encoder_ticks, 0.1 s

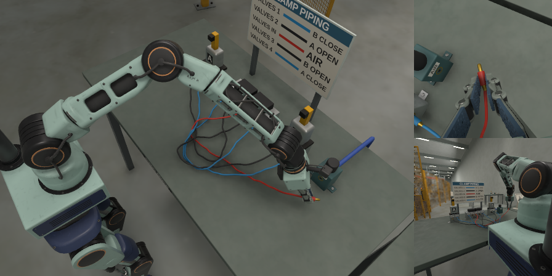R joints 11 60 -44 78 57 36 -26, 589 -443 109, 30 -31 -90, -72 -70 0, 12. Torso joints 437. Base. Camera 79 -606 1008, 35 47 -81, 80 -59 0
2177,2733,1549,2937,2698,2453,1748,12,437,0,0,2048

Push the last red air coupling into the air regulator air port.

2214,2697,1601,2947,2698,2454,1618,7,437,0,0,2048
